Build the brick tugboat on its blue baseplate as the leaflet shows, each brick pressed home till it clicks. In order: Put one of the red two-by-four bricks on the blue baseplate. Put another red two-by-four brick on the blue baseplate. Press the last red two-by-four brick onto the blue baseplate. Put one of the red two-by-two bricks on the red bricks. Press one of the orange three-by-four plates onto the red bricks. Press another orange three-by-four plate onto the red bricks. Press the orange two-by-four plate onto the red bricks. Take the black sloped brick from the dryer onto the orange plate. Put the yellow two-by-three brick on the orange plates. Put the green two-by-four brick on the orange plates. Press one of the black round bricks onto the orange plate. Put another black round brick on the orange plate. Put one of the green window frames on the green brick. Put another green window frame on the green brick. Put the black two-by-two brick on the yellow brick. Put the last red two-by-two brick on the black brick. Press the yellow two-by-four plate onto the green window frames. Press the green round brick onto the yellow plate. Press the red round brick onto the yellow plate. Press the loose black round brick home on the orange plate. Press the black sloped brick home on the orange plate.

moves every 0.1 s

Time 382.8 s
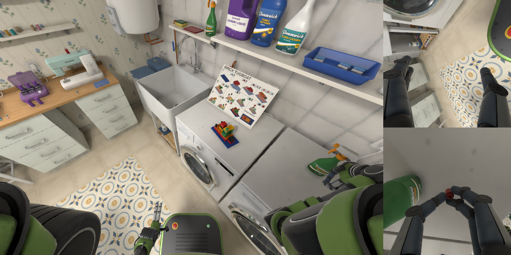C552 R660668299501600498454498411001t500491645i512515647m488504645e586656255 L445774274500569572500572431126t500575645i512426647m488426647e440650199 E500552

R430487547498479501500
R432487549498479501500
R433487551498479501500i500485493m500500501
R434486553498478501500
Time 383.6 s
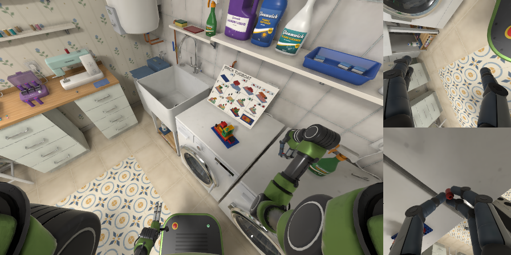C552 R619660332503600493499493400001t500491645i512515647m488504646e575657266 L445774274500570572500572430126t500575645i512426647m488426647e440650199 E500552

R436485555499478500500
R435485555499479500500
R435486555499480500500
R435486555499481500500
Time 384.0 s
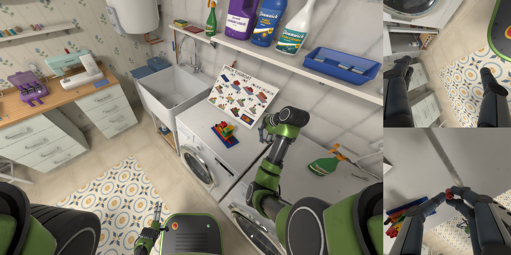C552 R595654352506599492526490404001t500491645i512515647m488504646e571654278 L445774274500570572500572430126t500575645i512426647m488426647e440650199 E500552

R436486555499483500500
R436486553499484500500
R439489551500486500500
R444494546500488500500
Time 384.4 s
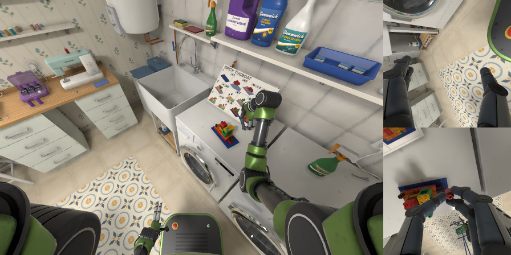C552 R574650370508599491543488410001t500491645i512515647m488504646e566647292 L446774273500570572500572430126t500575645i512426647m488426647e440650199 E500552

R456506536500492500500
R469516525
R484517513501498501500
hold
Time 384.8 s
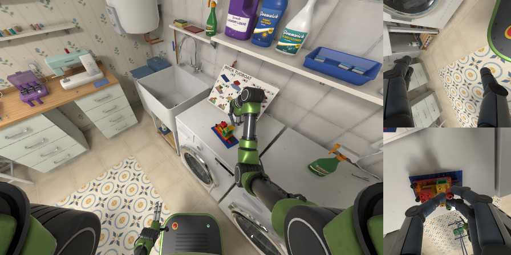C552 R564654378509599491548488413001t500491645i512515647m488504646e561644297 L446774273500570572500572430126t500575645i512426647m488426647e440650199 E500552

hold
R500500499
hold
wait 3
R501499498
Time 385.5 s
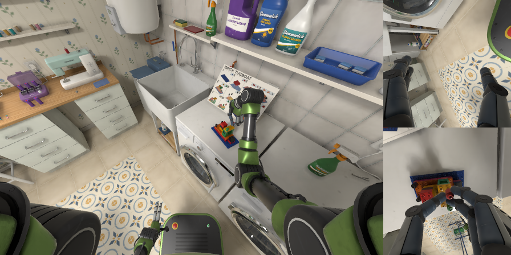C552 R563655379508599492548489413001t500491645i512515647m488504646e561645296 L446774273500570572500572430126t500575645i512426647m488426647e440650199 E500552

hold
hold
hold
R500507500500500501500
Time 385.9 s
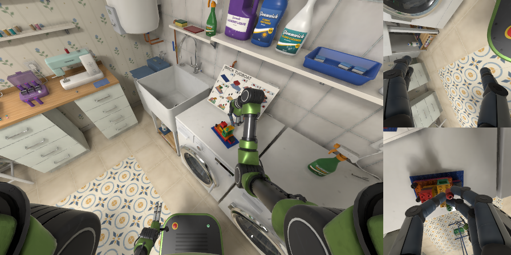C552 R563655379508599492548489413001t500491645i512515647m488504646e561645296 L446774273500570572500572430126t500575645i512426647m488426647e440650199 E500552

R500513500
R501513500499500502500
Rt500508497i500485494m500501500
hold
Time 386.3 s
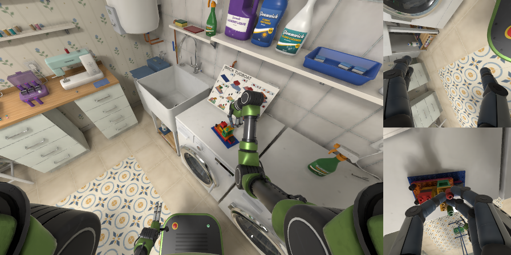C552 R564659379506599491548489413001t500491645i512515647m488504646e561646295 L446774273500570572500572430126t500575645i512426647m488426647e440650199 E500552

hold
R499499499501500500500
hold
R499501499
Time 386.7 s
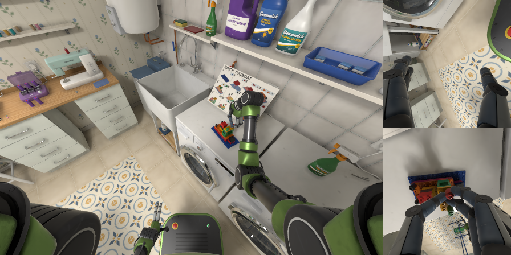C552 R563659379506599492548490413001t500491645i512515647m488504645e561646295 L446774273500570572500572430126t500575645i512426647m488426647e440650199 E500552

R500502499501500500500
R500503499
R500502499
R500501499
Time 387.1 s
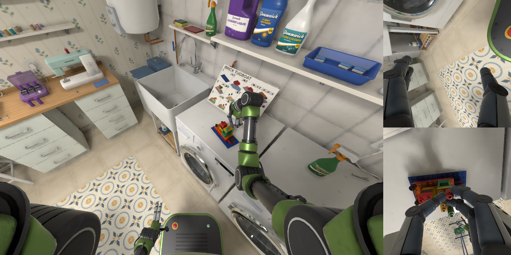C552 R563660379506600492548490413001t500491645i512515647m488504645e561646294 L446774273500570572500572430126t500575645i512426647m488426647e440650199 E500552

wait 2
R500500499t500504498i500492497
R500499499t500499500i500499500m500500501
Rt500498500i500501500m500502500
R500498499t500497500i500503500m500503500
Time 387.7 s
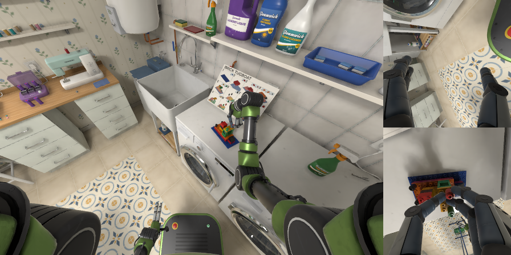C552 R563660379506600492548490413004t500489645i512516647m488504646e561646294 L446774273500570572500572430126t500575645i512426647m488426647e440650199 E500552

R500495499t500497500i500504500m500505500
R500491499t500492500i500508500m500514501
R501484497t500492500m500515501
R503480494499500500500i500502499m500510501
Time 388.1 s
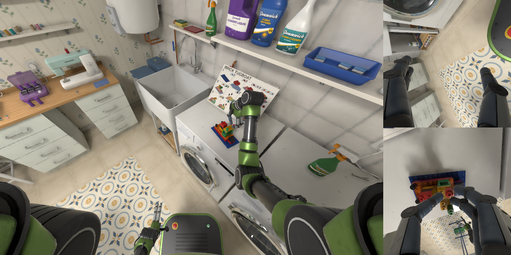C552 R563657379506600492548490413019t500483645i512523647m488514646e561646295 L446774273500570572500572430126t500575645i512426647m488426647e440650199 E500552

R508482487497500500500i500497499
R511489483495501499500
R510498485i500497500
R505503491i500498500
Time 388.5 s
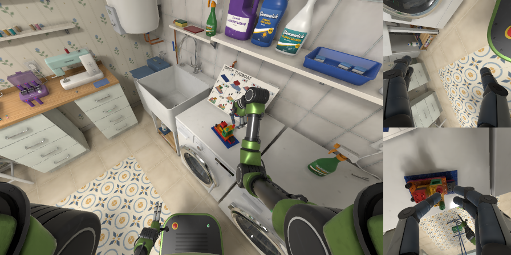C552 R566653375507599488548487413022t500480645i512520646m488519646e563645296 L446774273500570572500572430126t500575645i512426647m488426647e440650199 E500552

R501506496499500500500
R500507499
R500507499
R500508499t500499501
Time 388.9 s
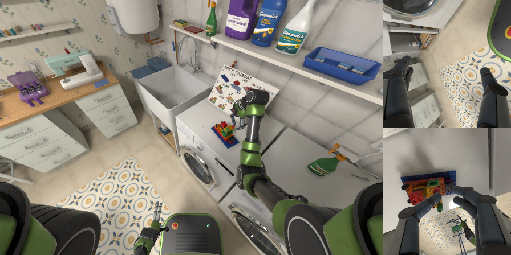C552 R567655374506599488548486413021t500481645i512519646m488519646e563646295 L446774273500570572500572430126t500575645i512426647m488426647e440650199 E500552

hold
hold
R501499498t500497502
R501493498t500496502
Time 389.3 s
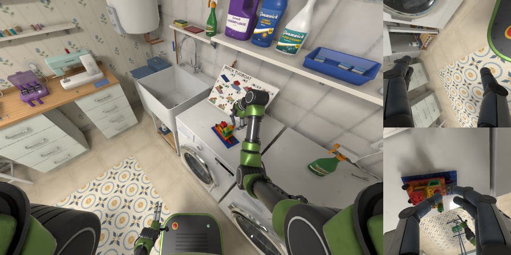C552 R567655375506599489548487413020t500482644i512519646m488519646e563646295 L446774274500569572500572431126t500575645i512426647m488426647e440650199 E500552

R501492499t500496502
hold
Rt500500499
Rt500501499
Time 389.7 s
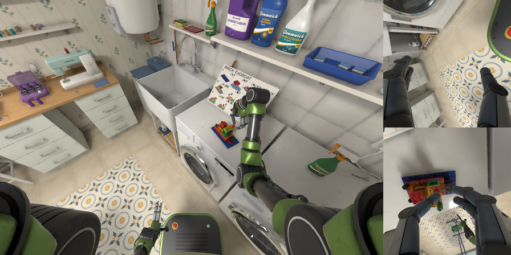C552 R567653374506599488548486413024t500478646i512519646m488519646e563645296 L446774273500570572500572430126t500575645i512426647m488426647e440650199 E500552

hold
R500498499t500496500i500504500m500505500
R500494499t500488500i500513500m500513500
R501488500t500487500i500513500m500514500
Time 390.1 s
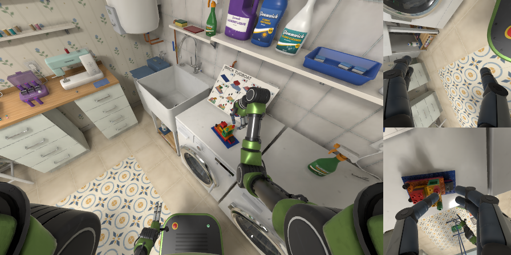C552 R567652374507599487548486413036t500472646i512526646m488526647e563645296 L446774273500570572500572430126t500575645i512426647m488426647e440650199 E500552

R508480504m500510500
R517475508
R527473514i500502500
R533475517
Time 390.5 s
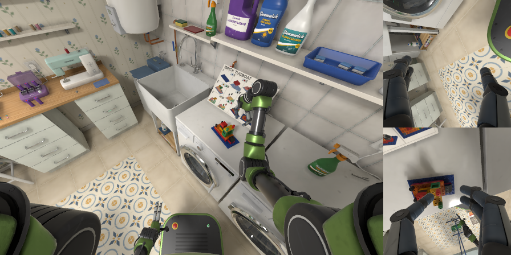C552 R573644377507599488548486413050t500466646i512533646m488533647e565641301 L446774273500570572500572430126t500575645i512426647m488426647e440650199 E500552

R533478517
R529482515
R519488509
hold
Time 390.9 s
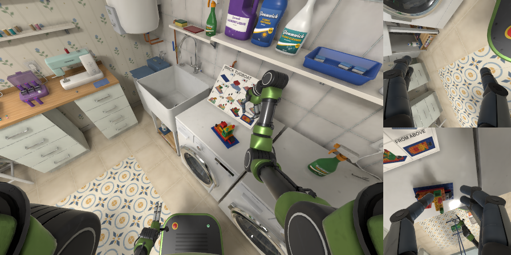C552 R582639382506599487548486413050t500466646i512533646m488533647e571634307 L445774273500570572500572430126t500575645i512426647m488426647e440650199 E500552

hold
R500499499
hold
R497500500t500504500i500496500m500496500
R484500502500498500500t500512500i500488500m500488500
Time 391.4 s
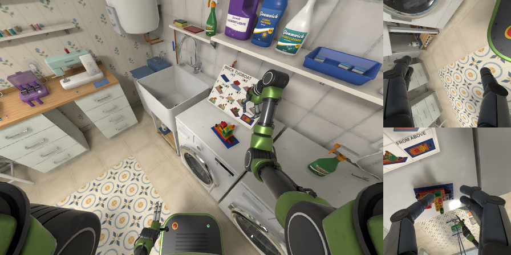C552 R582639383506599488548486413047t500467646i512531646m488531647e571634308 L446774273500570572500572430126t500575645i512426647m488426647e440650199 E500552

R471501503501493500500t500512500m500488500
R469502503504480500500t500503500i500499500m500499500
R477503501509468500500t500505498i500497499m500496499
R486503499515459500500t500504500i500497500m500496500
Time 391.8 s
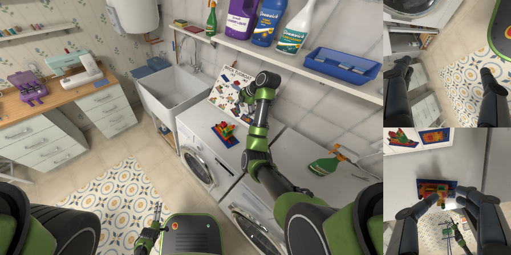C552 R573640384509599495568490427030t500477645i512524646m488524646e568635307 L446774273500570572500572430126t500575645i512426647m488426647e440650198 E500552

R491503498520456500500t500504499i500497499m500496499
R492504497523457499500t500506499i500495499m500496499
R492504497526458497500t500501500i500498500m500498500
R492504497527460493500t500501500i500499500m500499500
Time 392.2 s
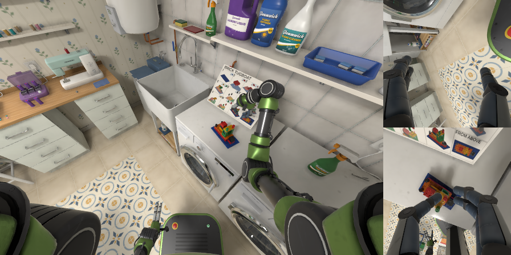C552 R570641384506596527595503469021t500481644i512520646m488519646e568641300 L445774273500570572500572430126t500575645i512426647m488426647e440650199 E500552

R492504497529462489500t500504499i500497500m500496500
R492504497529464483500t500499500i500501500m500500501
R493505498528466479500t500503499i500498499m500497499
R494504498527468474500t500497502i500500501m500502501
